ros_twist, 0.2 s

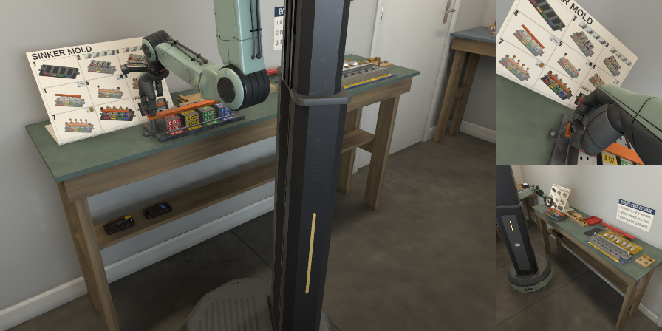R 313 -344 950, 1 -3 -100, 31 -95 3, 22, tips 20 36 148, 32 77 150, 8 76 149, -13 51 68. Base. Camera 126 900 1420, -9 -87 -49, -99 11 -1

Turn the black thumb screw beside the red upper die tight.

twist: {linear: {x: 0.001, y: 0.000, z: 0.003}, angular: {x: -0.01, y: -0.01, z: -1.03}}
gripper: {position: 0.007}
thumb: {thumb_x: 0.000, thumb_y: 0.000, thumb_z: 0.000}
index: {index_x: 0.000, index_y: 0.000, index_z: 0.000}
middle: {middle_x: 0.000, middle_y: 0.000, middle_z: 0.000}
ring: {ring_x: 0.000, ring_y: 0.000, ring_z: 0.000}
cmd_vel: {linear: {x: 0.000, y: 0.000}, angular: {z: 0.00}}
